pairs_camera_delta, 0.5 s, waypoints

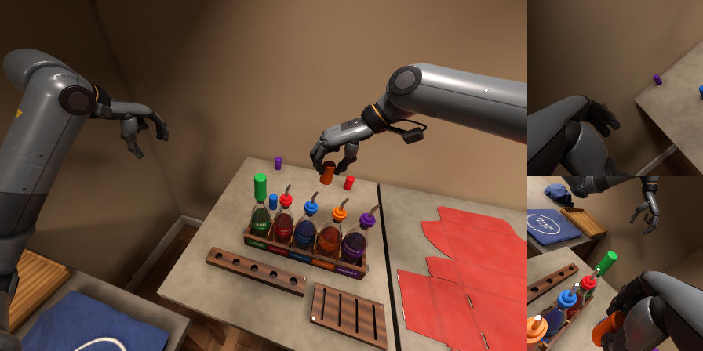R 167 -17 516, -5 75 66, -98 -17 12, 22, tips 16 27 123, 25 65 125, 6 67 124, -14 43 56. L -290 -82 524, 2 71 70, -37 66 -65, 64, tips 16 -6 123, 27 -87 125, 6 -87 125, -13 -40 66. Base. Head 8 41. Camera 602, 0 -75 -66

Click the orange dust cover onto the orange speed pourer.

R: position x=+14 y=+7 z=-103 rotation rx=-0.1 ry=-0.5 rz=+0.3 grip=-14 thumb thumb_x=+1 thumb_y=+19 thumb_z=-5 index index_x=-1 index_y=-9 index_z=-2 middle middle_x=+0 middle_y=-10 middle_z=-4 ring ring_x=+0 ring_y=+0 ring_z=+0 | L: position x=-1 y=+0 z=+1 thumb thumb_x=+0 thumb_y=+0 thumb_z=+0 index index_x=+0 index_y=+0 index_z=+0 middle middle_x=+0 middle_y=+0 middle_z=+0 ring ring_x=+0 ring_y=+0 ring_z=+0 | base forward=+0 left=+0 turn_left=+0.0 | head pan=+0.1 tilt=+0.0
